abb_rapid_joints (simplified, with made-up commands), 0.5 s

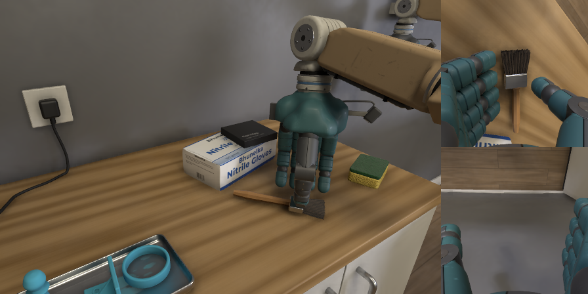R joints 51 12 45 14 -94 -85, 663 -242 86, 0 0 -100, 0 100 0, 156, tips 0 -96 181, 43 93 184, 14 93 184, -14 93 184, -43 93 184. L joints 6 40 94 -147 107 134, 385 503 49, -14 14 -98, -65 73 20, 49, tips 0 39 180, 43 -36 183, 14 -36 183, -14 -36 183, -43 -36 183. Torso joints 690. Camera 55 899 369, 76 -48 -44, -53 -85 0
T_ROB_R: MoveAbsJ [50.7,11.8,45.3,13.7,-94.4,-84.6], v10, fine, tool0;
T_ROB_R: g_MoveTo 156.4;
T_ROB_R: Set_thumb [0.0,-95.8,180.6];
T_ROB_R: Set_index [42.7,92.8,183.7];
T_ROB_R: Set_middle [14.2,92.8,183.7];
T_ROB_R: Set_ring [-14.2,92.8,183.7];
T_ROB_R: Set_little [-42.7,92.8,183.7];
T_ROB_L: MoveAbsJ [6.4,40.0,93.5,-147.4,107.1,134.4], v10, fine, tool0;
T_ROB_L: g_MoveTo 48.8;
T_ROB_L: Set_thumb [0.0,38.9,180.2];
T_ROB_L: Set_index [42.7,-35.7,183.3];
T_ROB_L: Set_middle [14.2,-35.7,183.3];
T_ROB_L: Set_ring [-14.2,-35.7,183.3];
T_ROB_L: Set_little [-42.7,-35.7,183.3];
Set_torso [689.6];

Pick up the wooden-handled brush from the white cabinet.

T_ROB_R: MoveAbsJ [51.0,11.7,44.8,13.6,-94.3,-84.5], v10, fine, tool0;
T_ROB_L: MoveAbsJ [6.4,37.3,90.2,-151.4,104.6,132.3], v40, fine, tool0;
T_ROB_L: g_MoveTo 49.7;
T_ROB_L: Set_thumb [0.0,39.7,179.7];
T_ROB_L: Set_index [42.7,-36.1,183.4];
T_ROB_L: Set_middle [14.2,-36.1,183.4];
T_ROB_L: Set_ring [-14.2,-36.1,183.4];
T_ROB_L: Set_little [-42.7,-36.1,183.4];
